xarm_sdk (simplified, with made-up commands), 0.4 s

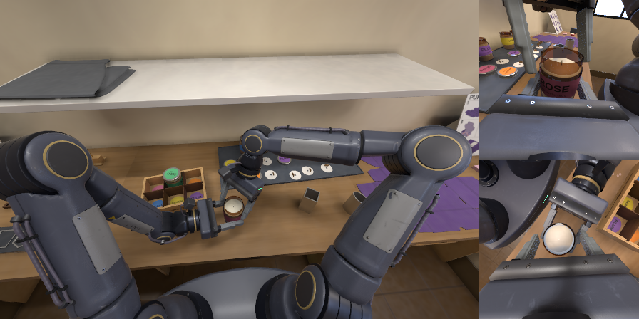R 317 -28 151, -27 33 -91, 76 64 0, 82. L 318 -36 103, 15 -98 -14, -99 -15 0, 66. Base. Head -8 46. Camera 52 -11 635, 68 -9 -73, -13 -99 0
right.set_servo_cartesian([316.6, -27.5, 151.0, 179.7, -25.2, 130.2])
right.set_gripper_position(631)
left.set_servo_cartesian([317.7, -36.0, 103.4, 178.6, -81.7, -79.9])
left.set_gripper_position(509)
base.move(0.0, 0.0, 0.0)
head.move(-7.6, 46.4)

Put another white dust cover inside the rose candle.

right.set_servo_cartesian([331.6, -54.9, 182.4, 177.8, -22.3, 135.3])
right.set_gripper_position(322)
left.set_servo_cartesian([317.5, -36.0, 104.1, 178.7, -81.8, -79.9])
left.set_gripper_position(434)
base.move(-0.2, -0.1, 0.0)
head.move(-7.5, 46.4)
